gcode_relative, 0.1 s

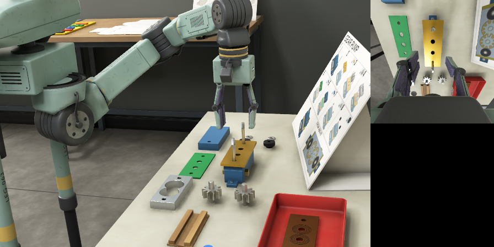R 647 49 994, 0 0 -100, 100 0 0, 60. Base. Camera 920 -1076 1406, -31 89 -34, 95 31 -7

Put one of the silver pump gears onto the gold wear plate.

G91 G1 X-3.5 Y-20.9 Z1.2 A0.0 B0.0 C0.0 S25.7
